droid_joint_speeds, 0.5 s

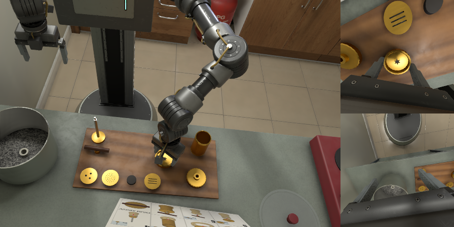R joints 135 24 -113 140 -56 24 -155, 349 -166 286, 0 0 -100, 0 100 0, 110. L joints 92 27 -116 84 -64 4 109, 569 251 39, 0 0 -100, -62 -78 0, 69. Torso joints 740. Base. Camera 1007 140 980, -55 12 -82, 2 99 13

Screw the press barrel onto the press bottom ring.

[-0.30, -0.39, -0.02, -0.07, 0.14, -0.85, 1.34, 0.16, 0.28, 0.30, 0.08, 0.33, -0.24, 0.09, 0.34, 0.26, 0.004, 0.000, 0.000, 0.000]
